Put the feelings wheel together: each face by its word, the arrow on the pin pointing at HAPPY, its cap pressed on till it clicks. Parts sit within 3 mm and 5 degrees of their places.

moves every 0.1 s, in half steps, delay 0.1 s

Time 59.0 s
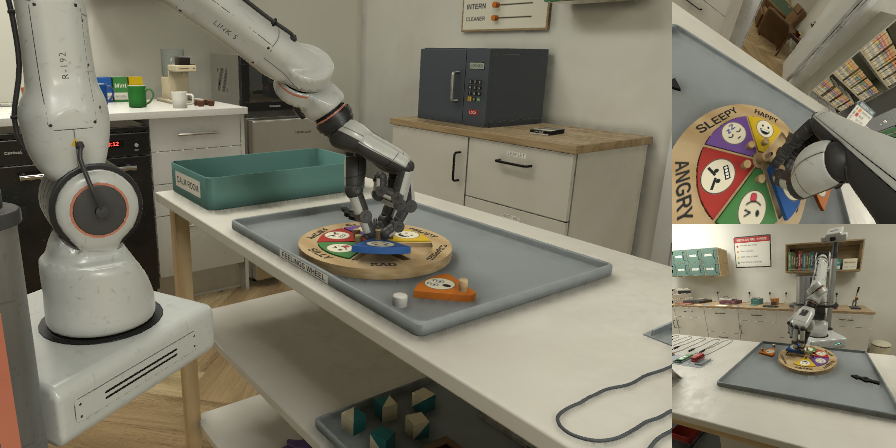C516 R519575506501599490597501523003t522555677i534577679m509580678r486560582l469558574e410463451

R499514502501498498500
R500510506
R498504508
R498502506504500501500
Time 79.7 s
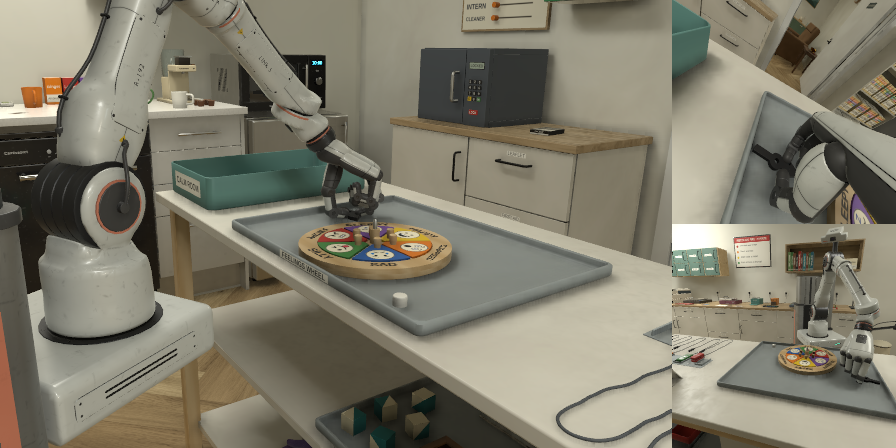C516 R511591576500600500596500529003t525548652i526583653m509561597r486557587l470557578e436471487

Rt501507498m500501496r499501496l500501497
Rt500508497i501492497m500501497r499501497l500501497
Rt501509497i502491497m500502498r499502498l500501498
Rm500502498r500502498l500501498
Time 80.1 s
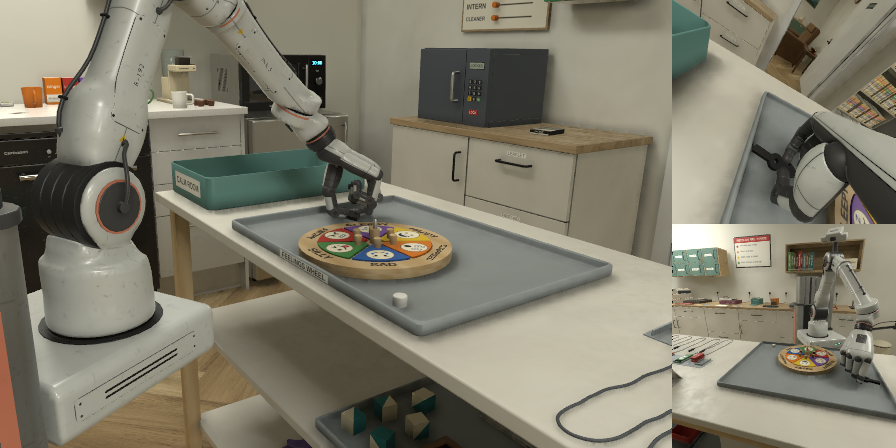C516 R511591576500600500596500530000t525550653i526580654m509562591r486558582l469558574e436471487

Rt501510497i502490497
R499502498
R499498498
R499494498
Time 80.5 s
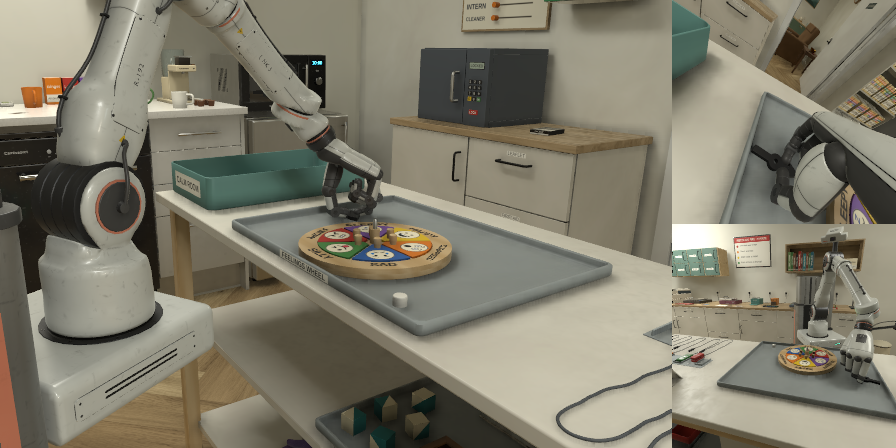C516 R511590576500600500596500529000t525551654i527580655m509564589r486560580l469559572e435471487

R499484498
R500476500
R500482500
hold
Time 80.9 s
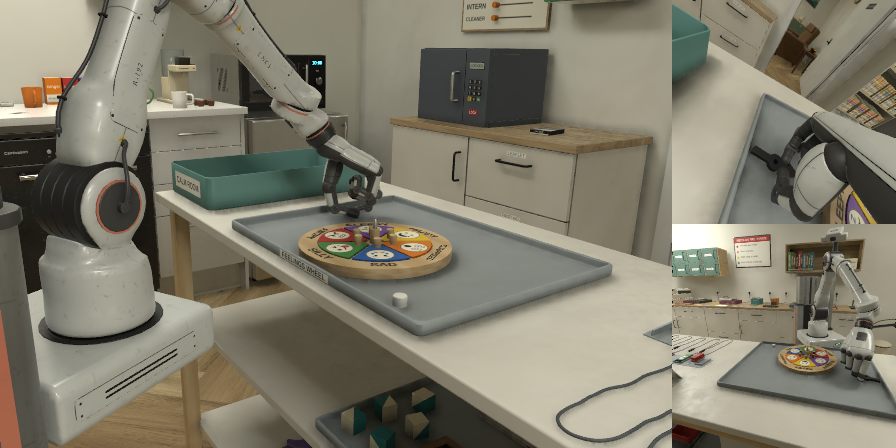C516 R511588576500600500596500530000t525551654i527579656m509564589r486560580l469559572e435470486

R499498498
hold
Rt501510495i501490494r499501499
hold
R501490498
